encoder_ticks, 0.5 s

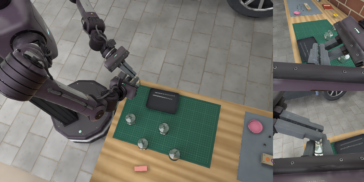R joints -3 136 -63 132 40 17 -94, 385 -361 141, 69 47 -56, 56 -83 0, 15. L joints 64 -5 -86 94 -18 -37 -107, 384 -358 175, 34 -86 -38, -93 -37 0, 4. Torso joints 721. Camera 258 -793 971, 12 41 -91, 89 -45 -9
2017,3595,1331,3547,2508,2239,976,15,2771,1994,1072,3114,1847,1631,833,4,721

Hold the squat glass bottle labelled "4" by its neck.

2018,3596,1331,3547,2508,2239,975,0,2772,1997,1076,3121,1842,1628,836,19,721
